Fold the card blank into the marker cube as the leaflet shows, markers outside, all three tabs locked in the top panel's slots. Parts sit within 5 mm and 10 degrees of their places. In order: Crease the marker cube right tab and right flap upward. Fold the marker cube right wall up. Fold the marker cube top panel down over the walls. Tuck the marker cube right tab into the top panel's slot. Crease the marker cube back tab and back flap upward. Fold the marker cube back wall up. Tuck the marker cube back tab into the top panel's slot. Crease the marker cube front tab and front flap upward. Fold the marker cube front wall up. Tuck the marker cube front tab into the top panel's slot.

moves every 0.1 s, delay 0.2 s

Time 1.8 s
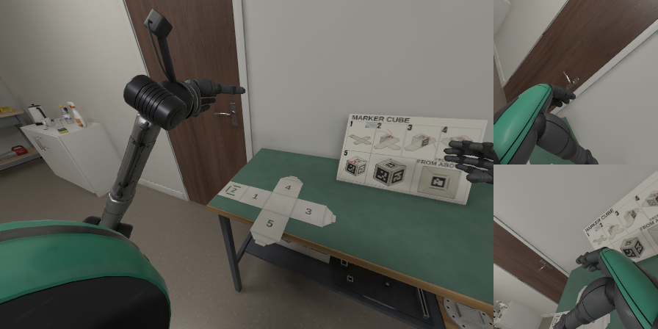C531 R595550322415508553553497585096t515488623i521606624m504606625r487607622l472604602e592593210 L484519370573514567568497426096t515512623i521394624m504394625r487393622l472396602e417580311 E538525

hold
R500499500
R498497500500500503500
R496494500501499506500e501500499
R495490499501498510500e502499498
R494485499501497515500e502498498
R493480499502496520500e502498497
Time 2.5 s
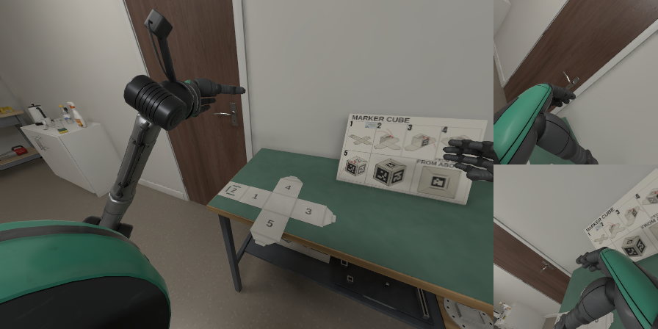C531 R594549322415506552552499585096t515488623i521606624m504606625r487607622l472604602e592593210 L484519370573514567568497426096t515512623i521394624m504394625r487393622l472396602e417580311 E538525

R492478498501495525500e503498497
R493476497500494529500e503499496
R496475497499493533500e503498495
R499474497498492538500e503498495
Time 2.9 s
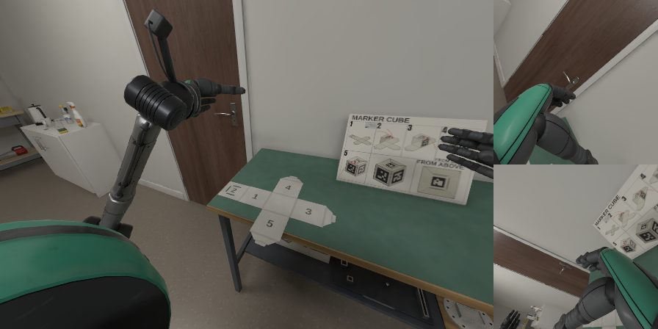C531 R591540321414479547545512588096t515488623i521606624m504606625r487607622l472604602e593592209 L484519370573514567568497426096t515512623i521394624m504394625r487393622l472396602e417580311 E538525

R502475497497490542500e504497495
R506479499495488546500e505497494
R511484501493486550500e505497494
R515491503491485553500e504497493
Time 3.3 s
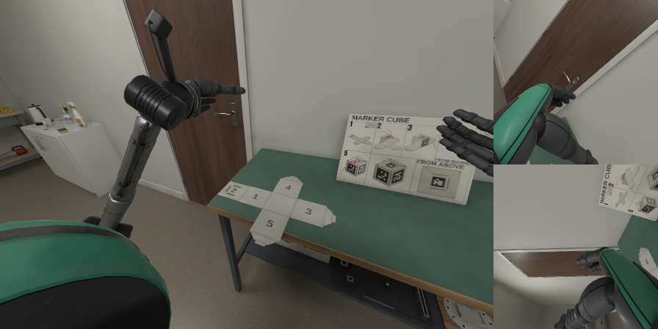C531 R590529320428443540526531592096t515488623i521606624m504606625r487607622l472604602e595591207 L484519370573514567568497426096t515512623i521394624m504394625r487393622l472396602e417580311 E538525

R518499506488484556500e504496493
R520509509486483559500e505496492
R520521513484483561500e505496492
R518534515483483563500e505495492
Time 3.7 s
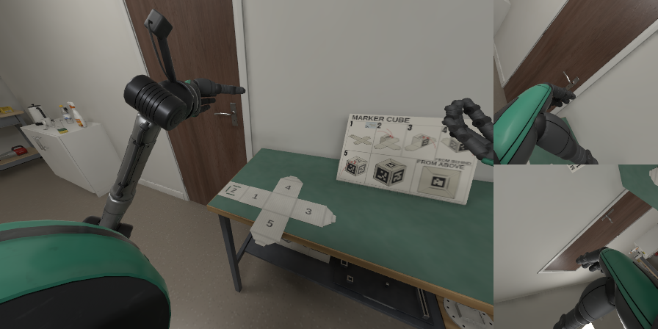C531 R599523321486410540469543585096t515488623i521606624m504606625r487607622l472604602e597590204 L484519370573514567568497426096t515512623i521394624m504394625r487393622l472396602e417580311 E538525

R513545516481484565500
R507557515479485567500
R499565511477487568500
R491571506476490567500
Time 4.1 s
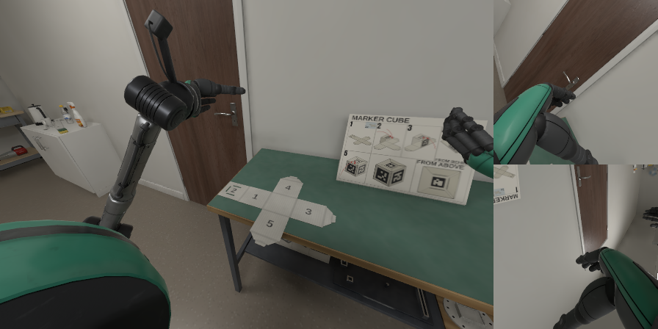C531 R609538328548442566423508563096t515488623i521606624m504606625r487607622l472604602e599588200 L484519370573514567568497426096t515512623i521394624m504394625r487393622l472396602e417580311 E538525

R490569497475495562500
R499559487476501551500e505495487
R514543477478505536500e505495484
R521531471480505526500e504495482
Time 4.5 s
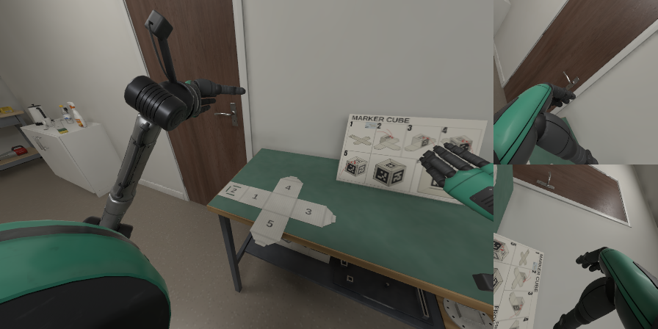C531 R607570332555524580433454559096t515488623i521606624m504606625r487607622l472604602e601586196 L484519370573514567568497426096t515512623i521394624m504394625r487393622l472396602e417580311 E538525

R518523468481503521500e503494482
R510519468482500519500e503494483
R502515468484497518500e503494484
R497510469486495518500e502494485
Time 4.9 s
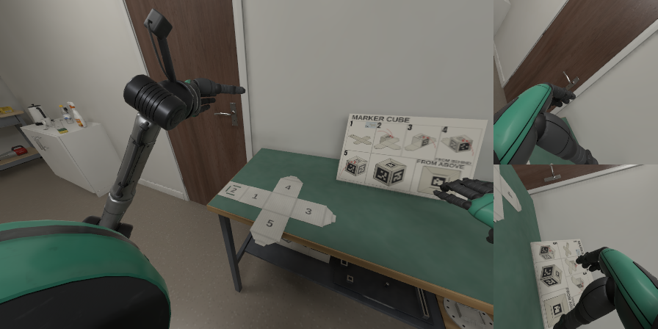C531 R613587320539568563459451577096t515488623i521606624m504606625r487607622l472604602e602583189 L484519370573514567568497426096t515512623i521394624m504394625r487393622l472396602e417580311 E538525

R493505470487494516500e502494487
R490501472489493514500e502494489
R488499474491492513500e501495490
R488495477493492512500
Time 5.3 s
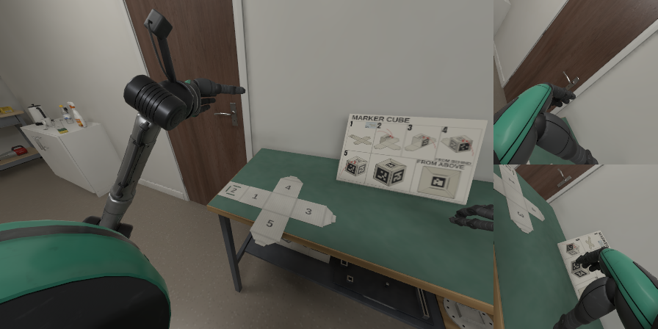C531 R611593306516586548465459585096t515488623i521606624m504606625r487607622l472604602e604581182 L484519370573514567568497426096t515512623i521394624m504394625r487393622l472396602e417580311 E538525

R489494479494492510500
R489493482496493509500
R491493485497494507500
R493494488497495506500
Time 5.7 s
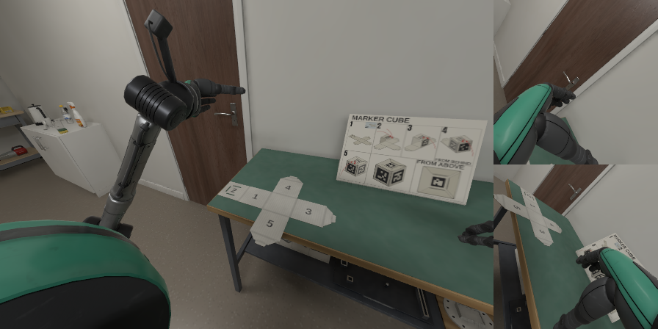C531 R605592295495592538462463585096t515488623i521606624m504606625r487607622l472604602e604579178 L484519370573514567568497426096t515512623i521394624m504394625r487393622l472396602e417580311 E538525

R495496491498496504500
R497497495499497503500
hold
hold
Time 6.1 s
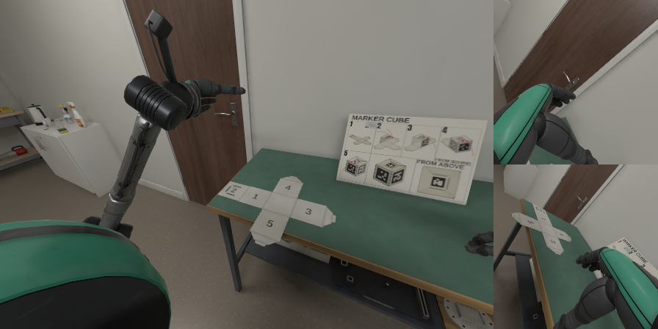C531 R602590289485593534459463583096t515488623i521606624m504606625r487607622l472604602e604577176 L484519370573514567568497426096t515512623i521394624m504394625r487393622l472396602e417580311 E538525

R500500500
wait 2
L501500500
L504502500500502503500
L508506500499504507500
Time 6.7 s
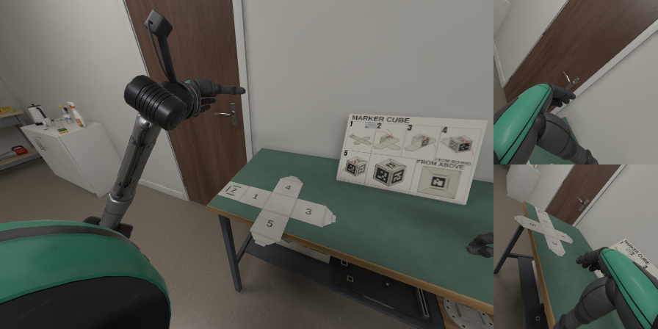C531 R601589289483593533458462583096t515488623i521606624m504606625r487607622l472604602e604577176 L484519370573514567568497426096t515512623i521394624m504394625r487393622l472396602e417580311 E538525

L513511501498507510500e502500501
L519516501497510514500e504501502
L524520500498513518500e503500502
L527524498498516521500e502499503
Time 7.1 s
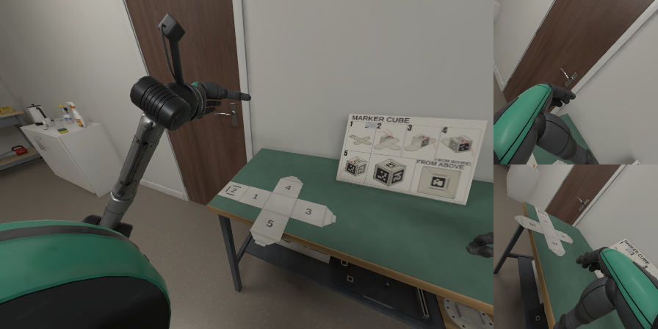C531 R601589289483593533458462583096t515488623i521606624m504606625r487607622l472604602e604577176 L489523370576524561562503421096t515512623i521394624m504394625r487393622l472396602e417580311 E538525

L529528496498519523500e502499503
L531531494499522524500e502498503
L532533491500526525500e502498503
L531536488501529526500e502498503
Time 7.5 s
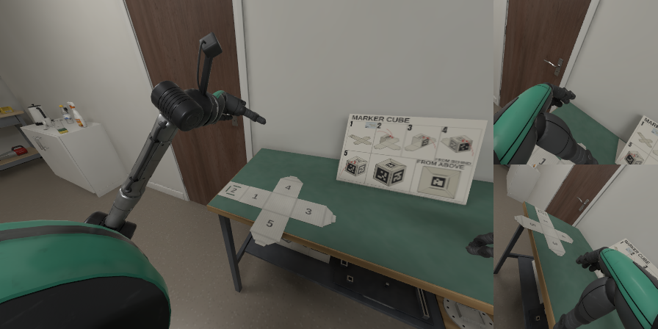C531 R601589289483593533458462583096t515488623i521606624m504606625r487607622l472604602e604577176 L501535369576550540537517409096t515512623i521394624m504394625r487393622l472396602e418579312 E538525

L530537485503531525500e503498503
L528537483504533523500e503498503
L526537481505534521500e503498503
L523536480506535519500e502497503
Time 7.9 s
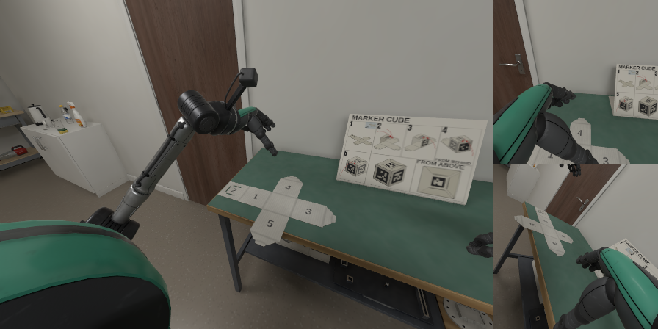C531 R601589289483593533458462583096t515488623i521606624m504606625r487607622l472604602e604577176 L514552362563577512488524404096t515512623i521394624m504394625r487393622l472396602e419578314 E538525

L520534479508536516500e502497503
L518531479508536512500e502498503
L516529481508535508500e502498503
L514526483508533505500e502497503
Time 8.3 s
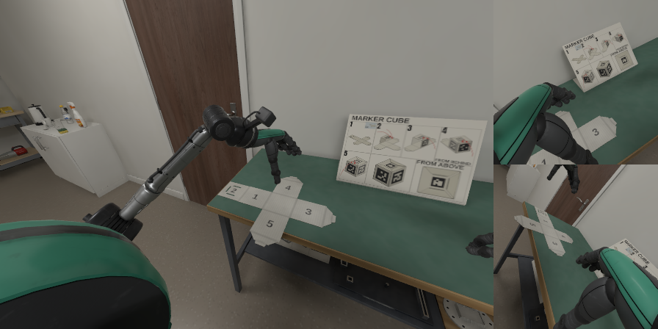C531 R601589289483593533458462583096t515488623i521606624m504606625r487607622l472604602e604577176 L523568353540591493436523427096t515512623i521394624m504394625r487393622l472396602e420577315 E538525

L511523485509531502500e501497503
L510521486509529500500e501498502
L509519488508526498500e502498502
L508516491507523496500e501498502
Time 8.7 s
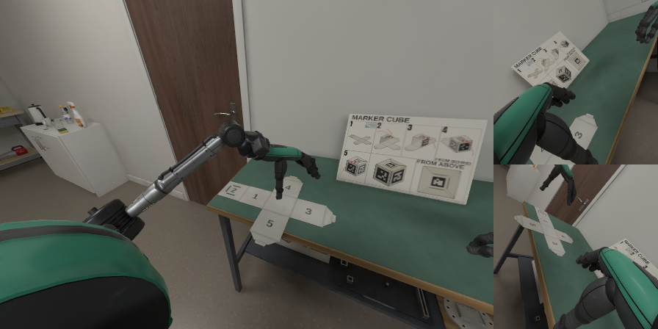C531 R601589288483593533458462583096t515488623i521606624m504606625r487607622l472604602e604577176 L528578346529595488408524468096t515512623i521394624m504394625r487393622l472396602e421575317 E538525

L507514493507519495500e500498501
L506512495507516494500e500498501
L505510496506514494500e500498501
L504509497505511495500e501499501
